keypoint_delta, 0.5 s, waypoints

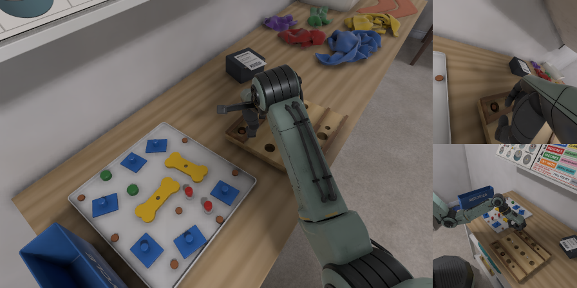R 80 492 462, 1 100 0, -1 0 100, 11, tips 22 35 129, 23 78 131, 8 52 89, -13 49 79. Base. Camera 573, -2 78 63, 100 3 0

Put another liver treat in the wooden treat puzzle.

R476504431517499501478499498t500500500i500500500m500500500r500500500 B500500500
